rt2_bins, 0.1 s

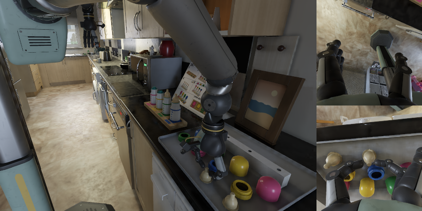R 356 -575 947, 0 0 -100, 26 97 0, 24, tips 0 -22 129, 23 103 129, 0 20 130, -23 101 130. L 364 318 1300, 0 1 -100, 0 -100 -1, 126, tips 0 76 145, 23 -74 147, 0 -74 147, -23 -74 147. Base. Camera -18 -794 1331, 59 72 -37, 77 -63 0

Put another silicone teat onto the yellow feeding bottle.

0 128 128 128 127 128 128 220 128 130 128 128 128 128 128 126 128 128 128 128 128 128 128 128 128 128 0 128 128 128 128 128 128 128 128 128 128 128 128 128 128 128
